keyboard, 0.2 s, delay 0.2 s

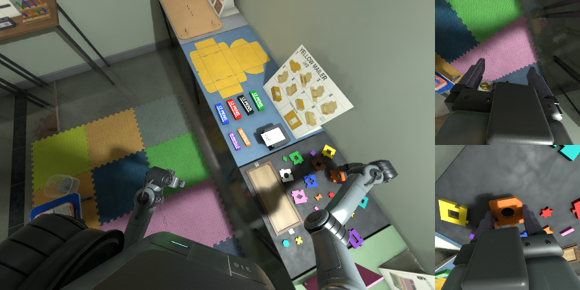R 650 785 88, 1 100 1, -1 1 -100, 62. L -228 775 58, 0 100 0, 96 0 -29, 94. Base. Camera 833, 0 95 31, 100 0 0

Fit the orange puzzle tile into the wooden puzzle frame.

R> a47 w4 q13 x10
